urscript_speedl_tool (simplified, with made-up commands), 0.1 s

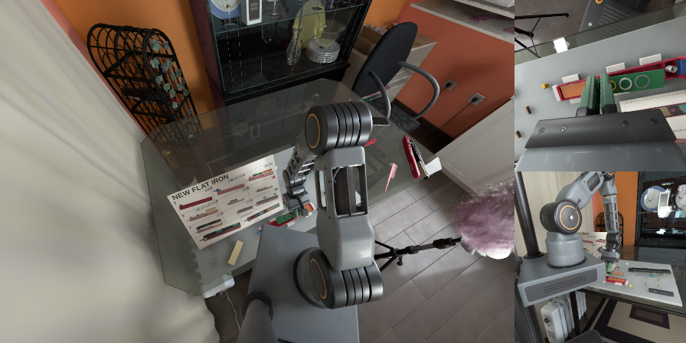R 173 741 255, 18 88 -44, -93 0 -36, 6. Base. Head 12 58. Camera 828, 0 85 53, 100 0 0

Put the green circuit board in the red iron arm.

speedl(in_tool([-0.053, 0.048, 0.071, 0.03, 0.00, -0.18]), a=5)
rq_move(242)
set_base([0.000, 0.000, 0.00])
set_head([0.00, 0.00])
